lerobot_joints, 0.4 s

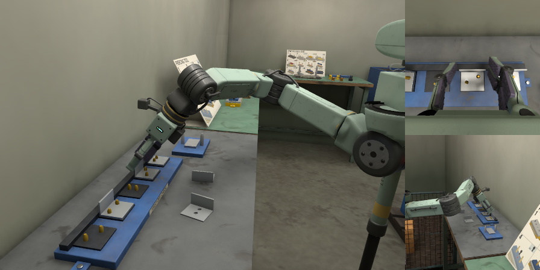R joints 57 104 -79 109 -106 80 66, 825 -25 60, 58 -11 -80, -18 -98 0, 66. Torso joints 580. Camera 660 678 364, 1 -95 -32, -100 -2 3
{"j1.pos": 56.6, "j2.pos": 104.5, "j3.pos": -79.1, "j4.pos": 108.9, "j5.pos": -105.8, "j6.pos": 79.7, "j7.pos": 66.1, "grip.pos": 55, "t1.pos": 579.6}

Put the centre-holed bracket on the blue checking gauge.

{"j1.pos": 55.0, "j2.pos": 109.2, "j3.pos": -75.2, "j4.pos": 114.7, "j5.pos": -101.5, "j6.pos": 86.9, "j7.pos": 77.4, "grip.pos": 24, "t1.pos": 579.6}
